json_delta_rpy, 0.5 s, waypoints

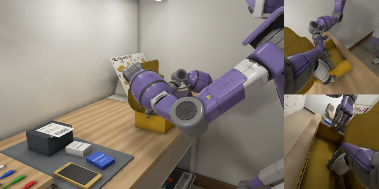R 517 -23 796, 4 6 -100, 39 92 7, 0, tips 13 49 116, 24 45 124, 3 46 124, -12 51 122. L 496 144 869, 1 -2 -100, 2 100 -2, 22, tips 15 -27 124, 21 -64 124, 4 -63 123, -12 -67 121. Base. Camera 84 930 1214, 48 -83 -28, -86 -50 0

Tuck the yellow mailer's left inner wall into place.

{"right": {"position": {"x": 8.5, "y": -3.2, "z": -9.0}, "rotation": {"roll": -0.7, "pitch": 1.3, "yaw": 0.1}, "thumb": {"thumb_x": -3.9, "thumb_y": -7.8, "thumb_z": 3.5}, "index": {"index_x": 2.9, "index_y": 6.6, "index_z": 2.4}, "middle": {"middle_x": -1.7, "middle_y": 5.4, "middle_z": 4.2}, "ring": {"ring_x": 0.1, "ring_y": 0.4, "ring_z": 0.0}}, "left": {"position": {"x": -0.3, "y": 19.8, "z": 32.5}, "rotation": {"roll": 1.6, "pitch": 0.4, "yaw": 4.6}, "grip": 0.74, "thumb": {"thumb_x": -0.1, "thumb_y": 20.8, "thumb_z": 0.6}, "index": {"index_x": 0.7, "index_y": -30.6, "index_z": 1.5}, "middle": {"middle_x": -0.6, "middle_y": -33.7, "middle_z": 3.4}, "ring": {"ring_x": 0.0, "ring_y": -19.2, "ring_z": 1.1}}, "base": {"forward": -0.1, "left": 0.1, "turn_left": 0.0}}
